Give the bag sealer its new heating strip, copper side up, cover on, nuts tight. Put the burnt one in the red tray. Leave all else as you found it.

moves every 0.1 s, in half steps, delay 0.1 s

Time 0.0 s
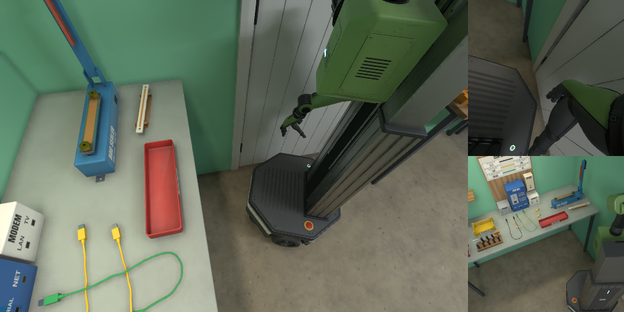C558 R586736438545587478427549547096t515488623i521606624m504606625r487607622e640636431

hold
R500496500
R500486500e500486500
R500472500e500470500
R500460500e500460500
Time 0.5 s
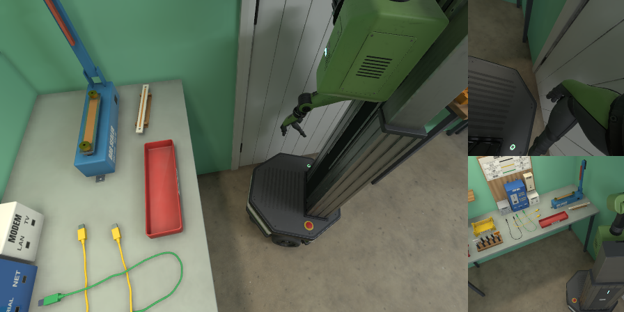C558 R586733438545587478427549547096t515488623i521606624m504606625r487607622e641635431

R500450500e503456500
R500448500e506454500
R500454500e503458500
R500462500e500462500
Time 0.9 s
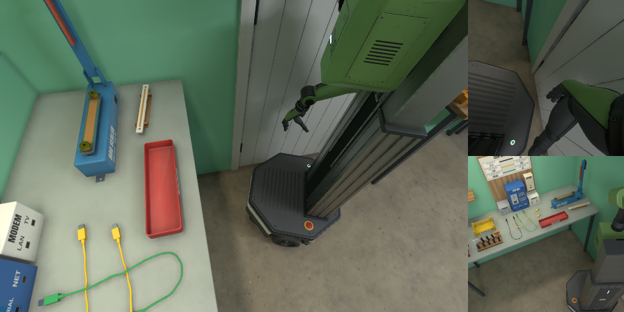C558 R586723438544587478427549547096t515488623i521606624m504606625r487607622e641626431

R500464500e499462498
R500462500e499460498
R500458500e500458500
R500460500e500460500
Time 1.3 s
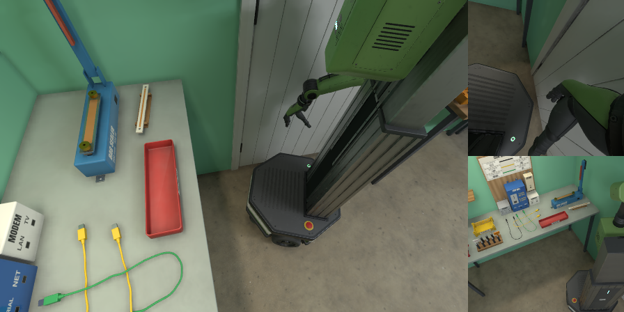C558 R586715438545587478427549547096t515488623i521606624m504606625r487607622e641617431

R500462500e500460500
R500460500e500460500
R500460500e500460500
R500466500e496462498
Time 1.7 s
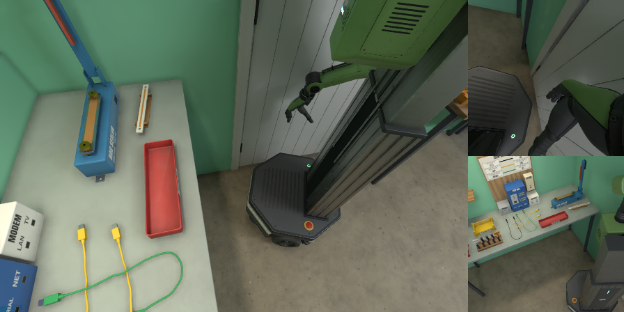C558 R586706438545587478427549547096t515488623i521606624m504606625r487607622e641608431

R500480500e493472498
hold
hold
hold
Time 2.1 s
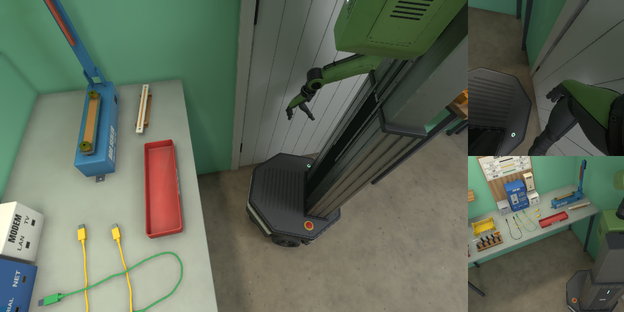C558 R586702438545587478427549547096t515488623i521606624m504606625r487607622e640603431

hold
R500498500
B500500506
B500500517
B500500532
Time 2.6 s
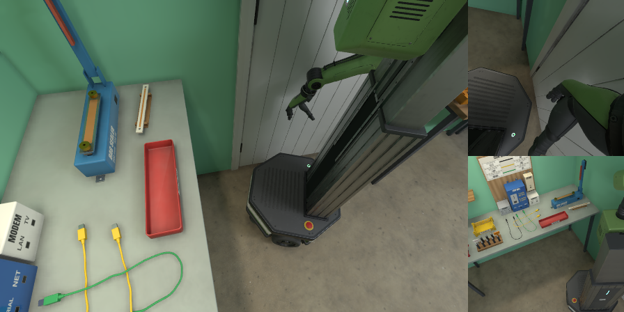C558 R585702438545587479427549547096t515488623i521606624m504606625r487607622e640603431

B500500545
B500500557
R499500498 B500500565
B500500571
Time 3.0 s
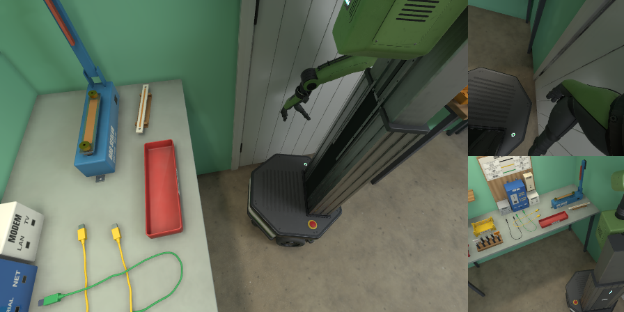C558 R579702436547587484421549537096t515488623i521606624m504606625r487607622e634603437

B500500573
B500500573
B500500570
B500500564
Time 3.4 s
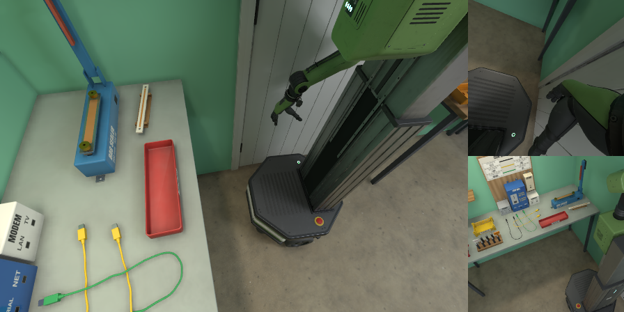C558 R567702431549587495415549519096t515488623i521606624m504606625r487607622e621603443

B500500556
B500500545
B500500532
B500500517
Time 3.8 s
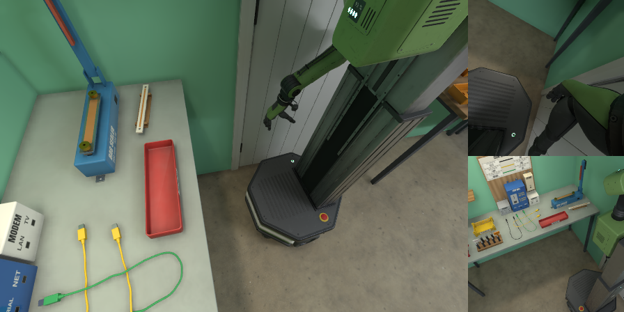C558 R560702426549587503413549504096t515488623i521606624m504606625r487607622e611603447

hold
hold
hold
R490498495 B500500500
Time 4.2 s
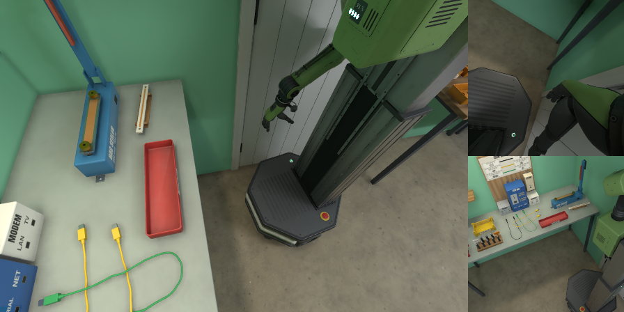C558 R558702424549587505413549501096t515488623i521606624m504606625r487607622e609603447

R479494492500498503500
R467488486
R459480480498498504500
R448468477500496506500
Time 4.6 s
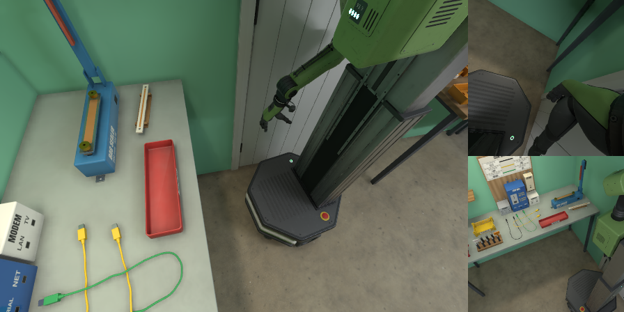C558 R554701423548587505412548501096t515488623i521606624m504606625r487607622e607604447

R438460472500496506500
R430454468498496507500
R424452465498496507500
R424450465499494508500
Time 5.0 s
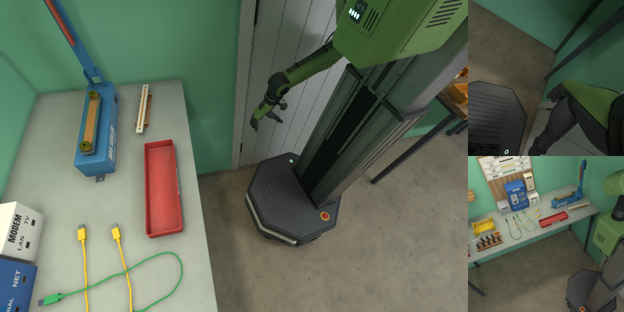C558 R541693417544590506410544498096t515488623i521606624m504606625r487607622e602608445

R424448465498494510500
R424446465499494508500
R424446465499496508500
R426444464498496510500
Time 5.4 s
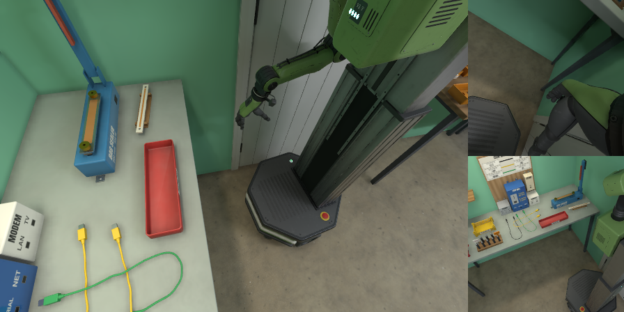C558 R524682410538592506408538493096t515488623i521606624m504606625r487607622e593613441

R427444465498494510500
R428442467499494508500
R428440467499494508500
R428438467498494510500
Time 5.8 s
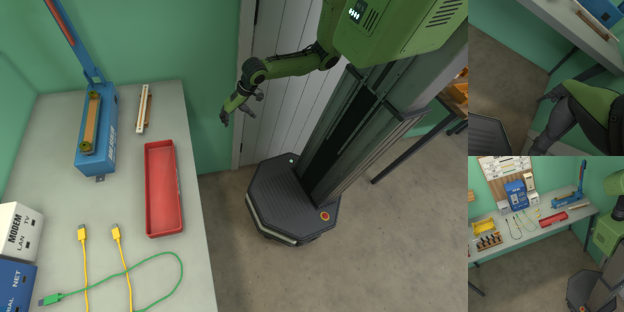C558 R508669402531595507406532489096t515488623i521606624m504606625r487607622e581619436

R431438467498494510500
R433436469498494510500
R433434469498492510500
R435432469498492513500
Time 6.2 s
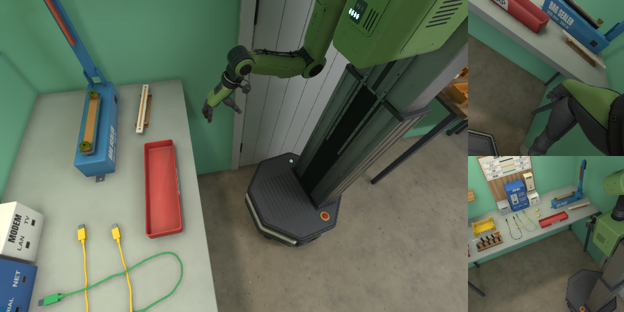C558 R493656395524597507404525485096t515488623i521606624m504606625r487607622e567622429

R440430471498494513500
R444426472498492513500
R445422474499492511500
R448420474498492513500
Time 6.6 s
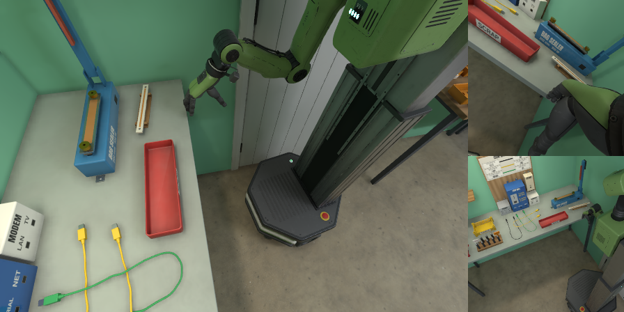C558 R479641389515599506404516479096t515488623i521606624m504606625r487607622e553622422

R453420474498492513500
R463422479498492513500
R470428484499494511500
R479440489499494511500
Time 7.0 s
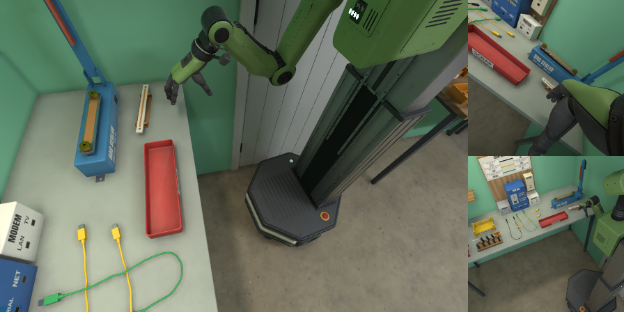C558 R468623384505600506404506473096t515488623i521606624m504606625r487607622e539619415

R485450492499496508500
R492464494
R495476497500498503500
R499488498
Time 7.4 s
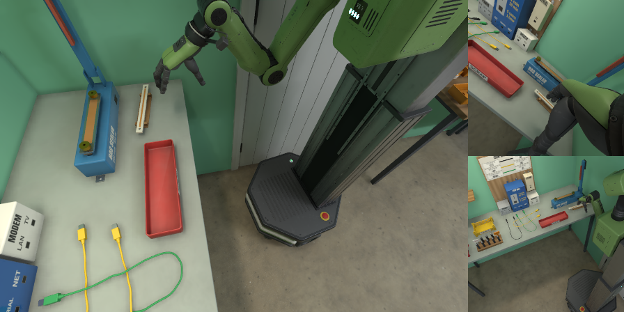C558 R464612382499600505405501470096t515488623i521606624m504606625r487607622e531616411

R500496500
hold
hold
B504500500
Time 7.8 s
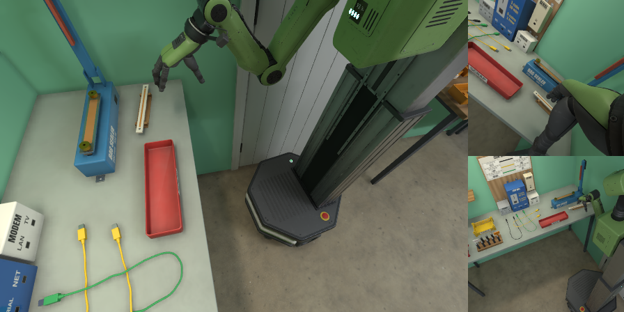C558 R464611382498600505405500469096t515488623i521606624m504606625r487607622e530616411

B516500501
B528500501
B530500500
B521500500
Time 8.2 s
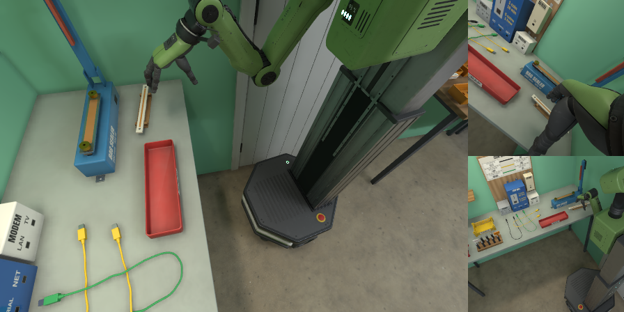C558 R457611378498600505405500469096t515488623i521606624m504606625r487607622e525616409

hold
hold
hold
hold
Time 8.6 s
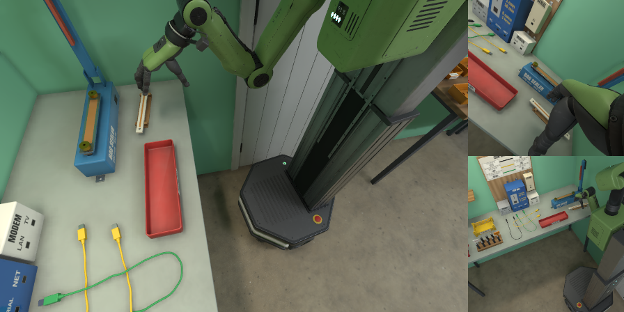C558 R454610377498600505405500469096t515488623i521606624m504606625r487607622e520616407

hold
hold
hold
hold
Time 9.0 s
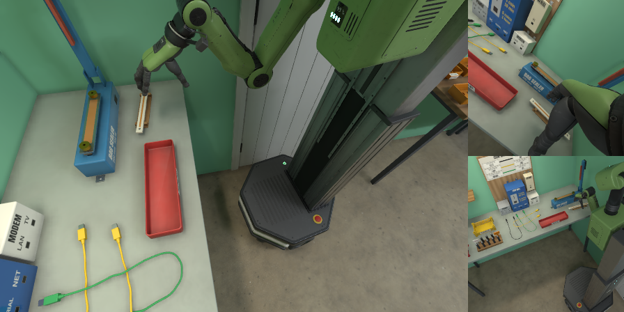C558 R454611377498600505405500469096t515488623i521606624m504606625r487607622e520616407

hold
hold
Rm500499500
Ri498500500m500485500r500492501
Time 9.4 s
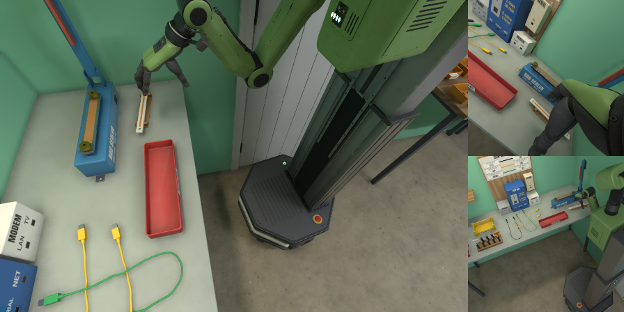C558 R454611377498600505405500469096t515488623i521606624m504606625r487607622e520616407

Ri496500500m500453485r500462496
Ri495500500m501445465r502437471
Rm502459453r502447450
Ri498500500m502483465r503473454
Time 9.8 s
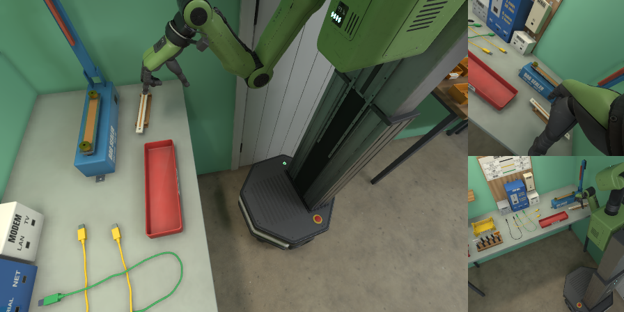C558 R454611377498600505405500469076t515488623i517605624m505553601r488552606e520616407

Rm501495483r501496473
hold
Rr500501496
R495500497t500508501i500492501m500500499
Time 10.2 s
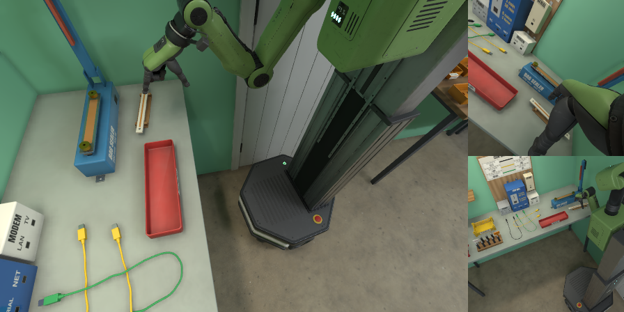C558 R454611377498600505405500469072t515488623i515605624m506543575r490540567e520616407

R488502492t500512501i500489501
R477504486500498500500t500513501i500487501
R463506479500496500500t500513500i500487500
R451508471499496498500t500513500i500486500
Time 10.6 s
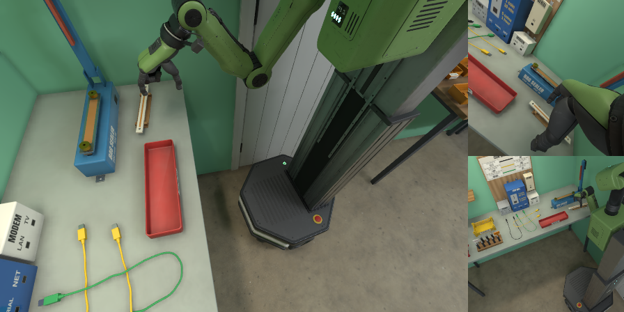C558 R450611375498600505405500468052t515501624i516592625m506544574r490540566e518615405

R441510464499496498500t500504500i500499500
R432510456497494500500t501518499i501484499m500500499r500500498
R425512448498492501500t500503500i500496500m500500501r500500499
R423512443498490501500t499503500m500500501
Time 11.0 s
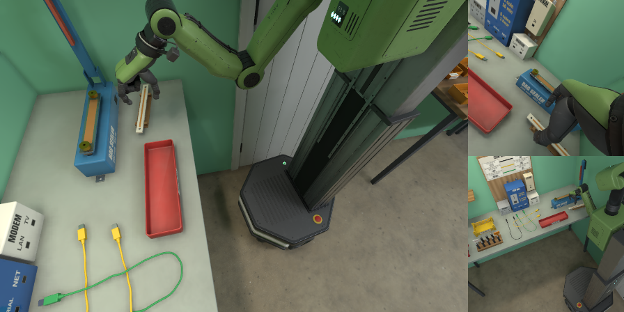C558 R436614366499600504407501464030t516516624i516578625m506544574r490540565e511611399

R426512437498490501500t499497500i499504500r500500501
R429510434498490501500
R432508432498488501500m500500499
R439508431498488501500
